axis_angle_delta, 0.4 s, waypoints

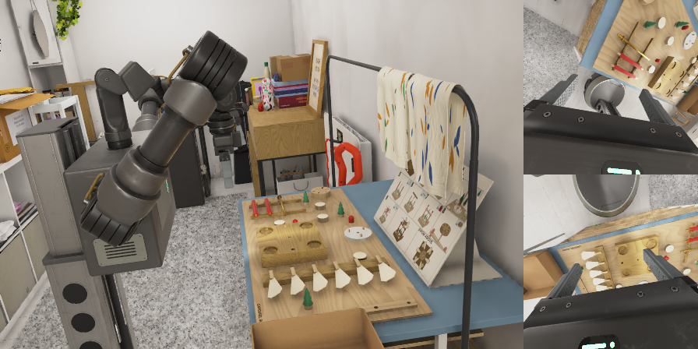R 315 -34 1039, 0 0 -100, 0 100 0, 110. L 353 526 974, 19 -33 -93, 27 -89 37, 110. Base. Camera 349 -1137 1407, 5 95 -32, 99 -8 -11

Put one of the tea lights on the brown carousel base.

right position: 0.0 0.0 0.0
left position: 0.6 -8.2 -6.0; rotation: -0.81 -0.16 -0.56 18.4
base: 0.0 0.0 0.0
